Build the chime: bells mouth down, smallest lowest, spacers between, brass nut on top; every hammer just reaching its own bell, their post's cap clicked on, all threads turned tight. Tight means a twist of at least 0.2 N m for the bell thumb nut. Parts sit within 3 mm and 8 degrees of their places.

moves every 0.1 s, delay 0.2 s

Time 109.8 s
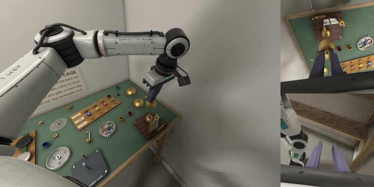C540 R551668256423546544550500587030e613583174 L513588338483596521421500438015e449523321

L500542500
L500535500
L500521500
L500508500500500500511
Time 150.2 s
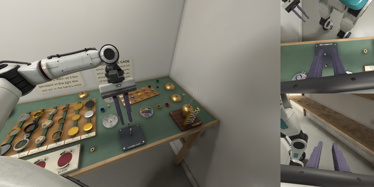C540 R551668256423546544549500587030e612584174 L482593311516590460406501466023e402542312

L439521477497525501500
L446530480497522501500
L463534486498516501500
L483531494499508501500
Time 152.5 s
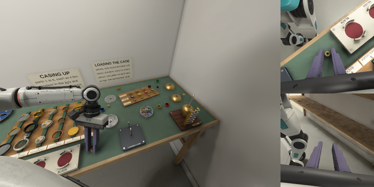C540 R551668256423546544550500587030e612584174 L445625296491588453402500520023e385550297

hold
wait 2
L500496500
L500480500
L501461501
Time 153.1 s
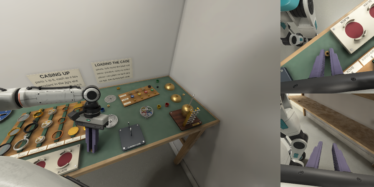C540 R551668256423546544550500587030e612584174 L445625297491588453402500520014e385550298

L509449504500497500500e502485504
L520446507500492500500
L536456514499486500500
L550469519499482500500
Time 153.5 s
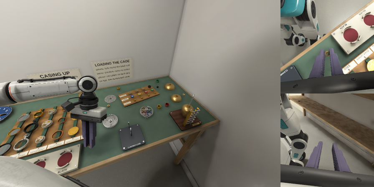C540 R551668256423546544550500587030e613584174 L447611297492588453402500518015e384546297

L559480523499479500500
L562487524500477500500
L563490525500476499500
L563490526501476499500e534494520
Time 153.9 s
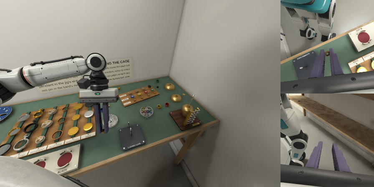C540 R551668256423546544550500587030e612584174 L466596305503588452400500493014e395543308

L562490526501477499500
L562490526501477499500
L562491526501476499500
L562491527501476499500
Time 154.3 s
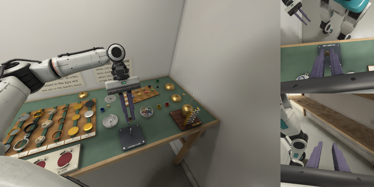C540 R551668256423546544550500587030e612584174 L493591316519588456409499459014e412542317

L562491528501477499500
L562490528501477499500e543488507
L561491528501476500500
L561490528501476499500
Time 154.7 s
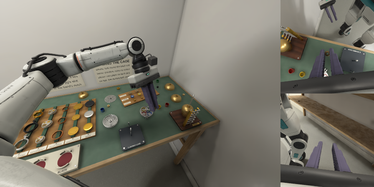C540 R551668256423546544550500587030e612584174 L520587327533588465428499431014e429539322

L561491529501476499500
L559491528501477499500
L550492524502480500500
L539494519502484500500
